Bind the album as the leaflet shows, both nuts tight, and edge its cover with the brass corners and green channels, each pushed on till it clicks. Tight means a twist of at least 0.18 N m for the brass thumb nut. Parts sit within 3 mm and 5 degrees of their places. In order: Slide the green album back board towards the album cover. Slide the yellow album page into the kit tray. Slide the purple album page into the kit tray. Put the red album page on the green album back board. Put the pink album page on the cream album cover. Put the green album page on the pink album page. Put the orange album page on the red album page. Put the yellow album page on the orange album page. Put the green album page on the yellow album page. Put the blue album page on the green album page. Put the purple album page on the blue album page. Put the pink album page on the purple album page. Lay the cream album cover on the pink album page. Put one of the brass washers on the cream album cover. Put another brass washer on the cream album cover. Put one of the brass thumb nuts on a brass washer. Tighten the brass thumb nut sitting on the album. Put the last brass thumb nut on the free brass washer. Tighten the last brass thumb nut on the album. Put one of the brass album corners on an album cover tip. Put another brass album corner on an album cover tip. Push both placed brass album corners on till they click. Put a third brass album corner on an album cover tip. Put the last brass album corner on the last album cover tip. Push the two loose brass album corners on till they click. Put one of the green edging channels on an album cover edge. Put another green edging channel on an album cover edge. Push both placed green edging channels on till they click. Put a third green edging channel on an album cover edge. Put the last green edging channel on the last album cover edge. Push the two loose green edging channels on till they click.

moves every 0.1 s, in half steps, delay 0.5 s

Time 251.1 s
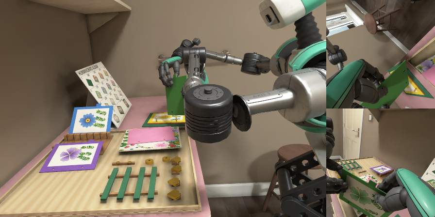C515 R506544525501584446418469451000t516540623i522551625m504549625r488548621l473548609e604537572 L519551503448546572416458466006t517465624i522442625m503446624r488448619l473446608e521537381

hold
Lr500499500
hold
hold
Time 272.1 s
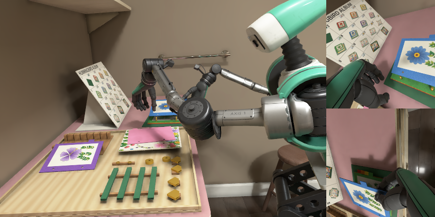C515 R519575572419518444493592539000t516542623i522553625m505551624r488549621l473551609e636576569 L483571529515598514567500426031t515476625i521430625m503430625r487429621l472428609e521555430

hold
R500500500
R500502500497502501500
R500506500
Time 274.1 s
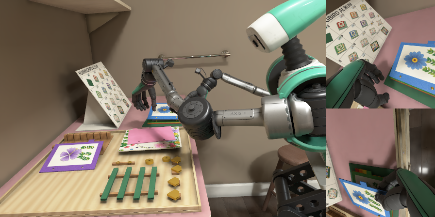C515 R518579569417517446493591540000t516542623i522553625m505551624r488549621l473551609e637579567 L483571529515598514567500426031t515476625i521430625m503430625r487429621l472428609e521555430

Rt500499500i500499500m500499500r500499500
Ri500501500m500501500r500501500l500501500
Rt500499500i501501500m500502500r500502500l500502500
Rt500499499i500502499m500503499r500503500l500503500
Rt500498500i500503500m500503500r500504500l500504500
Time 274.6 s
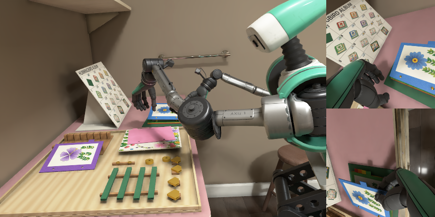C515 R518580569417517446493591540000t516542623i522553625m505551624r488549621l473551609e637580566 L483571529515598514567500426031t515476625i521430625m503430625r487429621l472428609e521555430

Rt499493500i500508500m500508500r500508500l500508500
Rr500509500l498511500
Ri500504500m500506501r500509501l499509500
Rt500497500
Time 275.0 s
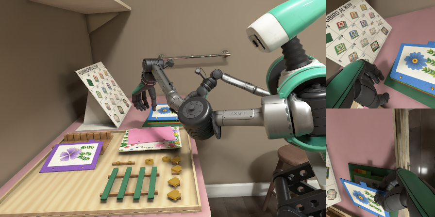C515 R519580569417517446493591540000t516539624i522555625m505553625r488550621l473552609e637580566 L483571529515598514567500426031t515476625i521430625m503430625r487429621l472428609e521555430

Ri499500500m499502501
Rt500499500m499502500
R503500503l500501500
R508500509m499503500
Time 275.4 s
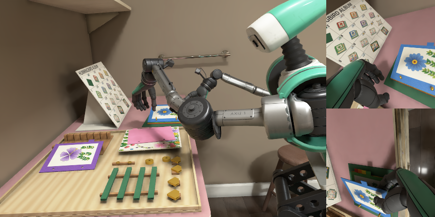C515 R519580569417517446493591540013t515533624i522563625m505560624r488559621l472562609e637580566 L483571529515598514567500426031t515476625i521430625m503430625r487429621l472428609e521555430

R517500520
R527498536m500502501
R534496544500498500500
R539490544m501499500
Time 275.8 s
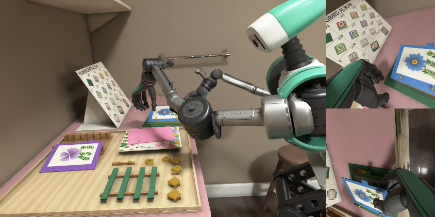C515 R519580569417518446493591540016t515531624i521563625m504562625r488563622l472565609e637580566 L483571529515598514567500426031t515476625i521430625m503430625r487429621l472428609e521555430

R538472531i500499500
R534444513
R523442501m500499500
R511468499
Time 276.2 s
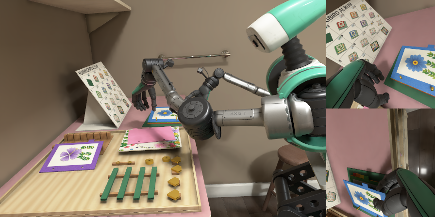C515 R524580576418518446493592540017t515531624i521563625m504564626r488563622l472565609e639581565 L483571529515598514567500426031t515476625i521430625m503430625r487429621l472428609e521555430

R503492499
hold
hold
R500490500 L501490498
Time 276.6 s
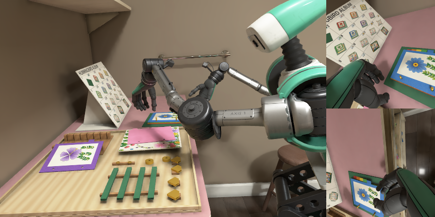C515 R531571580418518446493591540016t515531624i521563625m504563625r488563622l472565609e641580565 L483571529515598514567500426031t515476625i521430625m503430625r487429621l472428609e521555430

R503472499e495486496 L503470499502500501500e517490512
R504454499501502503500e492472491 L503450499501500503500e533474521
R504446499e495460490 L503442499e541458523
R503456499e492460491 L503456499e537458522
R497468501499500497500e492464491 L497472501e536460520
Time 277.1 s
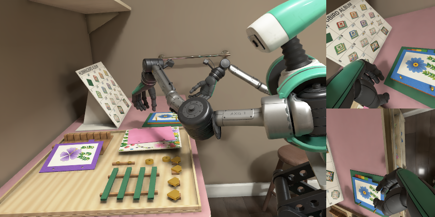C515 R531570580418518446493592540016t515531624i521562625m504563625r488563622l472565609e640580565 L483571529515598514567500426031t515476625i521430625m503430625r487429621l472428609e521555430

Re493476489 L493490502501498498500e530474518
R497502501501500498500 L496504501e517496512
Le505508506
hold
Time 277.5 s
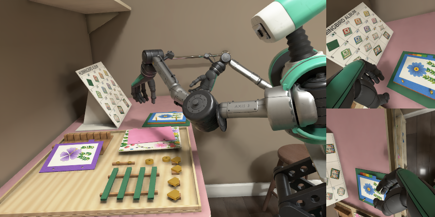C515 R532561580417517446492591540016t515531624i521562625m504563625r488563622l472565609e639575564 L483562529514598514567502425031t515476625i521430625m503430625r487429621l472428609e526549434

R500494500500500500500
hold
B501499502
B506496507
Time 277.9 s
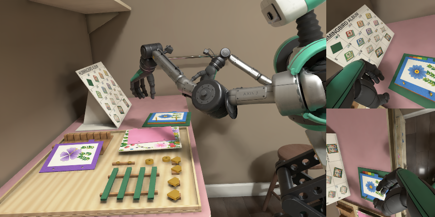C515 R532558580418518446494591540016t515531624i521562625m504563625r488563622l472565609e638570562 L483559529515598515567501426031t515476625i521430625m503430625r487429621l472428609e533544437

B513491516
B521486525
B527483532
B531480537
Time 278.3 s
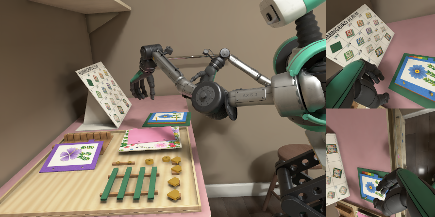C515 R531557580418518446494591540016t515531624i521562625m504563625r488563622l472565609e638570563 L483559529515598515567501426031t515476625i521430625m503430625r487429621l472428609e533544437

B534479541
B535478542
B533479540
B530481536
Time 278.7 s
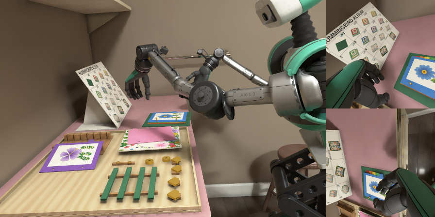C515 R522557580420518443492591540016t515531624i521562625m504563625r488563622l472565609e629570568 L476558527514598515571501429031t515476625i521430625m503430625r487429621l472428609e529545438

B525484531
R503496497 B519487523
B512492514
hold
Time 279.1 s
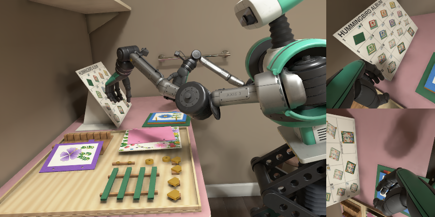C515 R492558579428518432487591538016t515531624i521562625m504563625r488563622l472565609e597570582 L453559521512598517579501439031t515476625i521430625m503430625r487429621l472428609e517544438

hold
L505496497500500500500
hold
hold
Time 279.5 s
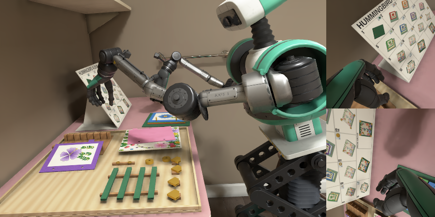C515 R473558576434518427484592537016t515531624i521562625m504563625r488563622l472565609e580569587 L440559515511598518584501446031t515476625i521430625m503430625r487429621l472428609e511544438

hold
hold
hold
Lt500502500i500497501m501501500
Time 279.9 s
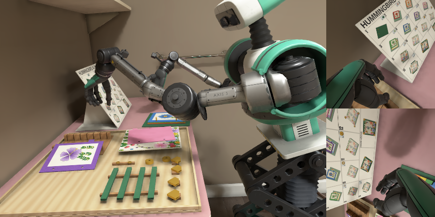C515 R473557576435518426483591537016t515531624i521562625m504563625r488563622l472565609e580570586 L439559514511598518584501446031t515476625i521430625m503430625r487429621l472428609e511544438

R500500500 L500500500t500511501i499487502m501512492r500507497l501502499
Lt500523501i497474501m502524474r502525481l504517493
Lt500530499i495470498m502523460r502529464l506530478
Lt500526497i495477496m502512465r502521452l505529461
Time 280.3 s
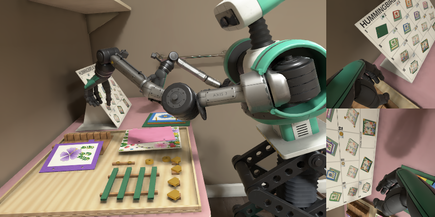C515 R473558576435518427484591537016t515531624i521562625m504563625r488563622l472565609e580570587 L439559514511598518584501446031t515476625i521430625m503430625r487429621l472428609e511544438

Lt500515497i497489497m501503480r500507466l502515459
Lm500500489r500501485l501503474
Lm500501494r500500498l500500490
Rt500498500i500502500m500502500r499502500l500501500 Lt500499500i500501500m500500496r501499497l501500497
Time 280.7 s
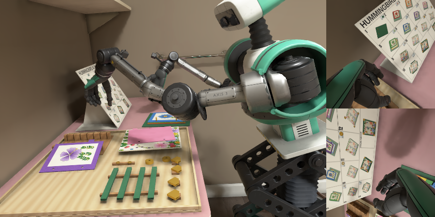C515 R473558576435518427484591537016t515531624i521562625m504563625r488563622l472565609e580570586 L439559514511598518584501446041t515487626i520417627m504444615r488440616l474433608e511544438

R486494472502498494500t500493500i500507500m500507500r499508500l500507500 L500476506501492498500t500494502i500506502e497480501
R466488435504496487500t500490500i500510500m500510500r500510500l500509500 L498444514503480499500t500488501i500511501m500500499e492450504
R456482413505496483500 L496430505503472499500t500486500i500515498r500500499e490440497
R455482410505496483500m500504500l500504500e433450513 L496438486503472497500t500489498i500512496e491450482
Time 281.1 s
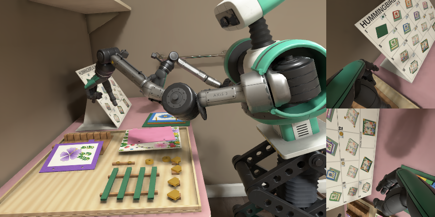C515 R473558576435518427484591537016t515531624i521562625m504563625r488563622l472565609e580570586 L439559514511598518584501446072t515512623i515394624m506456577r489461569l479461561e511544438

R455484410505496483500e418468495 L494462458503472497500t500491493i500510489e486476458
R453484410505496483500e405482476 L493486435501474498500t500490486i501511484e483498434
R449488409505496483500 L495514423501478498500t500490485i501511487e485514420
R450490407507496483500 L495530423500482500500t501490488i502510493e491526422
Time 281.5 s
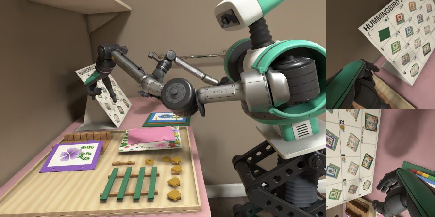C515 R468556567437523426489592538031t515524624i521570625m504570625r487571622l472573609e573562590 L439551516510598520589500454058t515503625i515404626m506456575r490460567l479461560e510536438

R452494407507496483500 L497538424498486499500t501488495i501509499
R452498407505496483500 L498542426499488497500t500496498i500502499m500500499r500500499
R451504409505496483500 L497546430500488500500t500501500i500501500m500499500
R451510409505496483500 L496548432500488500500t500499499i500502500m500500501
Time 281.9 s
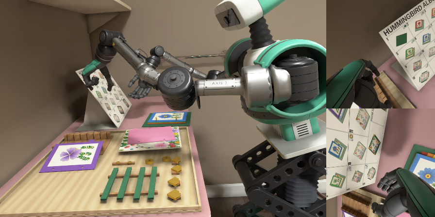C515 R459554550443533425498591541036t515521624i521573625m504573625r488573622l472575609e559558588 L437545508507597522596500471038t516491618i515419614m506457574r490460566l479461560e507534430

R451516409505496485500 L496550432498490499500m500500501
R451522409505496485500 L496550434498490499500t500496500
R452526412505496485500 L497552436500492500500t501496500i501504499m500500499
R454528412505496485500 L497552436500492500500t501489497i502511495m500500497r500500498l500500498
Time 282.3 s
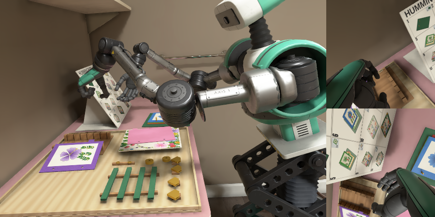C515 R449553530451543424508589545036t515521624i521573625m504573625r488573622l472575609e538556576 L436552492504597523599500483020t516478607i517430608m506457574r490460566l479461560e507541415

R469522438504498489500 L498538453498494499500t501499500i500499500m500500499r500500501l499500500
R487510475 L500516481m500500501r500500501l500500501
Ll500500501
hold
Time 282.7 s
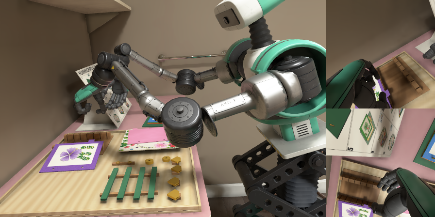C515 R437558507461553425519585550037t515521624i521573625m504573625r488573622l472575609e520549555 L435565476502597523600500492018t516477606i517431608m506456575r490460566l479461560e511551400

hold
hold
R499498497
R499498497 L500498500
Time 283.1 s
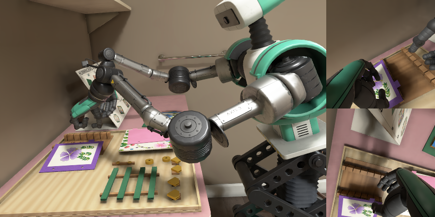C515 R431562497466558425524582552037t515521624i521573625m504573625r488573622l472575609e516546546 L434571468501597522600500495015t517474606i517432607m506457574r490460566l479461560e513554396

hold
R500500500
R500500500 L501500498
hold
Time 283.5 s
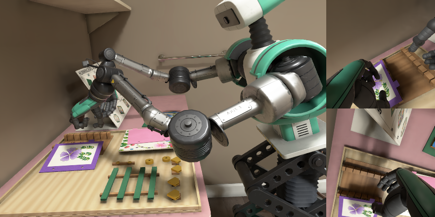C515 R432562497466557425524582552037t515521624i521573625m504573625r488573622l472575609e516546546 L434571468501597522600500495016t518475606i517431607m506456574r490460566l479461560e513554396

L498508506500498500500
L494534527500496500500
L491558541501496498500
L492562537
L494550525500498500500
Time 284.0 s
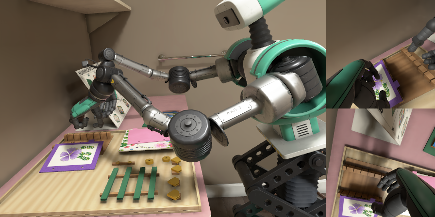C515 R431562497466557425524582552037t515521624i521573625m504573625r488573622l472575609e515546546 L434571468501598522600500495016t518475606i517431607m506456574r490460566l479461560e512554396

L498534512
L501518504
L501508503
hold
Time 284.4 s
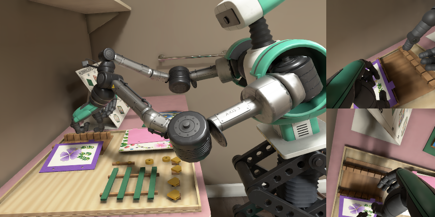C515 R431562497466557425524582552037t515521624i521573625m504573625r488573622l472575609e516546546 L433578473502597522600499497016t518475606i517431607m506456574r490460566l479461560e512556400

hold
hold
hold
hold
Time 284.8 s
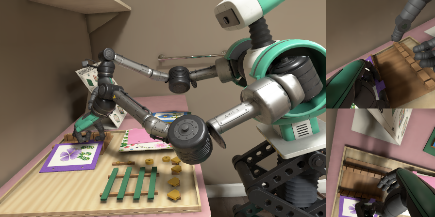C515 R431562497466557425524582552037t515521624i521573625m504573625r488573622l472575609e515546546 L432586476501597522600499498016t518475606i517431607m506456574r490460566l479461560e513559403

L502498501
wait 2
Lt500499500i500501500
Lt500495500i500505500
hold
Li501505500
Lt500498500i501505500
Li501505500
Lt500498500i500505500
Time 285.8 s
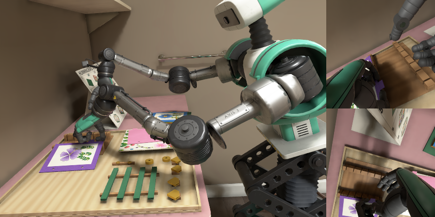C515 R431562497466557425524582552037t515521624i521573625m504573625r488573622l472575609e515546546 L432586477501597522600499498016t518475606i517431607m506456574r490460566l479461560e513559403

Lt500500499i500501500
Lt501491495i502509495m500500498r500500498l500500499
Lt502482490i503516489m500500497r500500497l501500497
Lt502477488i504520486m500500497
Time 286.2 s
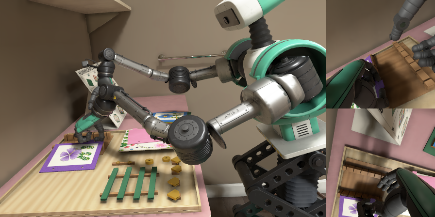C515 R431562497466557425524582552037t515521624i521573625m504573625r488573622l472575609e515546546 L432586477501597522600499498008t518470606i518438608m506456574r490460566l479461560e513559403

Lt502478487m500500497r500500497l501499497
Lt502476486i502523485m500500497r500500497l501499497
Lm500500497
Li504523484m500500497r500500497l500500498
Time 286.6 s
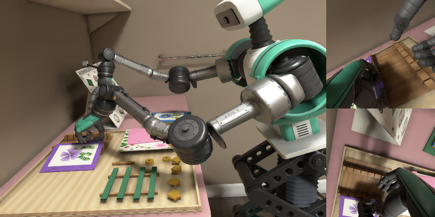C515 R431562497466557425524582552037t515521624i521573625m504573625r488573622l472575609e515546546 L432586477501597522600499498007t518470606i519439608m506456573r490460565l478461559e513559403

hold
R497502489 L505490497508504500500t503476485m500500497r500500497l500500498
R492506472 L513476493517512499500
R489508463500498500500 L519468487523520499500m500500497r499499498l500499498
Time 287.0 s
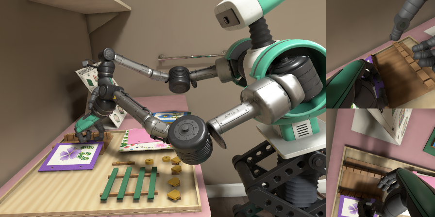C515 R431562497466557425524582552037t515521624i521573625m504573625r488573622l472575609e515546546 L432586476501597522600499498006t517469607i519439609m506456569r491460561l479460555e513559403

R487508460 L521464486526526498500
R487508462 L524466484526528496500
R487508462500500500500 L526468485526530496500t503476484m500499499r500499499l500499499
R489508463 L526470483525530493500
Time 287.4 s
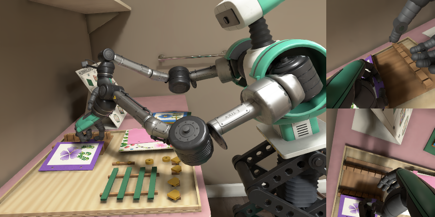C515 R430562494466557425524582552037t515521624i521573625m504573625r488573622l472575609e515546544 L434584476503596528600499494006t517469608i519439609m506456566r491460558l479460553e514560400

R489508463500498500500 L522470482523528493500
R492506472 L515478486518520495500r500498499
L508490494
L502498501503502499500
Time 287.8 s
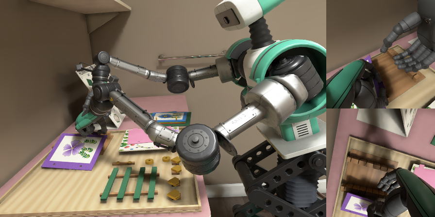C515 R427565486467557425523582552037t515521624i521573625m504573625r488573622l472575609e513543537 L439577474513589544597499474006t518469608i519439609m506456564r490459557l478459551e517563393

hold
L500498500
hold
hold
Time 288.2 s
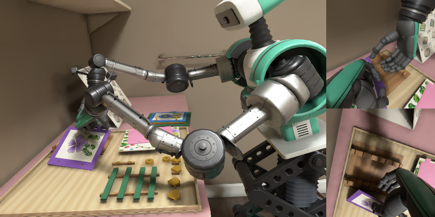C515 R426566480468557424523582552037t515521624i521573625m504573625r488573622l472575609e512542531 L442572471523582553592500461007t519469608i519439609m506455563r490457556l478458551e519564390

R502498501
hold
hold
R496516478499494504500t500501500i500499500m500499500r500498500l500499500
